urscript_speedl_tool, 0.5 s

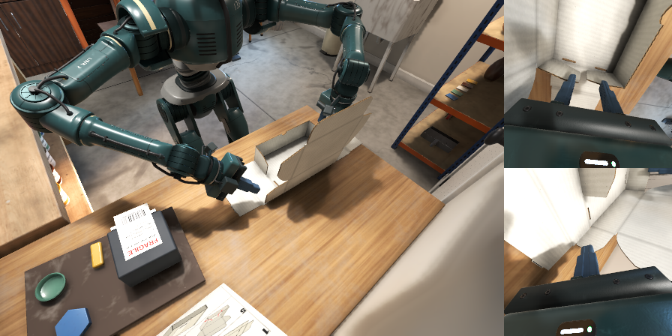R 36 545 365, 79 60 8, 53 -76 38, 0. L 271 532 592, -4 100 4, -62 -6 78, 45. Base. Camera 610, 4 78 62, 100 -5 0

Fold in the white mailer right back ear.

speedl(in_tool([-0.098, -0.035, 0.044, -0.24, -0.17, 0.10]), a=5) # right
rq_move(254) # right
speedl(in_tool([0.000, 0.000, 0.000, 0.00, 0.00, 0.00]), a=5) # left
rq_move(146) # left
set_base([0.000, 0.000, 0.000])
